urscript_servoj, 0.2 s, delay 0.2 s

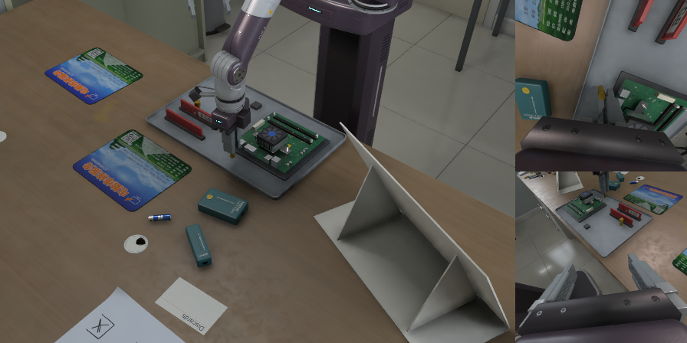R joints 57 25 36 126 67 51 -9, 275 -222 157, 40 70 -59, 88 -48 2, 94. L joints -2 64 2 75 0 39 106, 561 175 60, 0 0 -100, -97 -26 0, 15. Torso joints 698. Base. Camera 1269 980 1002, -51 -51 -69, -71 70 0
servoj([0.9902, 0.4353, 0.6310, 2.1906, 1.1774, 0.8935, -0.1588]) # right
rq_move(0) # right
servoj([-0.0276, 1.1171, 0.0391, 1.3073, -0.0001, 0.6756, 1.8586]) # left
rq_move(216) # left
set_torso([0.698])
set_base([0.000, 0.000, 0.0000])

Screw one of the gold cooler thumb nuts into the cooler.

servoj([-0.0003, 0.9616, 0.0499, 1.4323, 0.0022, 0.6946, 2.0184]) # left
rq_move(235) # left
set_base([0.000, 0.000, -0.0003])
